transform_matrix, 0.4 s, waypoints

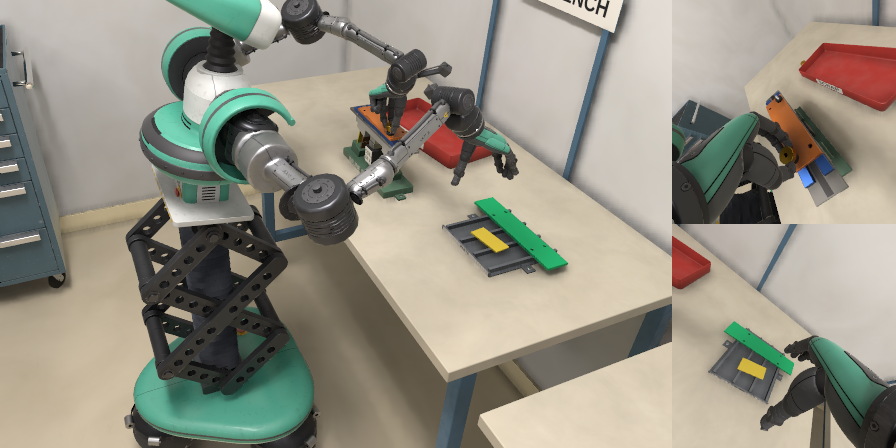R 494 -401 1070, 1 0 -100, 100 0 1, 96, tips 15 -12 123, 21 106 124, 4 106 125, -13 107 122, -28 104 102. L 455 -78 1043, 1 0 -100, -10 -100 0, 20, tips 14 -27 124, 23 -62 125, 6 -62 125, -10 -43 56, -22 -41 51. Base. Camera -255 -1315 1750, 34 74 -58, 92 -40 2
right matrix: -0.001 1.000 0.008 0.494 1.000 0.001 0.000 -0.401 0.000 0.008 -1.000 1.070; gripper: 0.096; thumb: 0.015 -0.012 0.123; index: 0.021 0.106 0.124; middle: 0.004 0.106 0.125; ring: -0.013 0.107 0.122; little: -0.028 0.104 0.102
left matrix: 0.995 -0.098 0.006 0.455 -0.098 -0.995 -0.002 -0.078 0.007 0.001 -1.000 1.043; gripper: 0.020; thumb: 0.014 -0.027 0.124; index: 0.023 -0.062 0.125; middle: 0.006 -0.062 0.125; ring: -0.010 -0.043 0.056; little: -0.022 -0.041 0.051
base: 0.000 0.000 0.000

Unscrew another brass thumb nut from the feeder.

left matrix: 0.984 -0.177 -0.001 0.454 -0.177 -0.984 0.004 -0.079 -0.002 -0.004 -1.000 1.044; gripper: 0.019; thumb: 0.014 -0.026 0.124; index: 0.023 -0.063 0.126; middle: 0.006 -0.063 0.125; ring: -0.011 -0.043 0.055
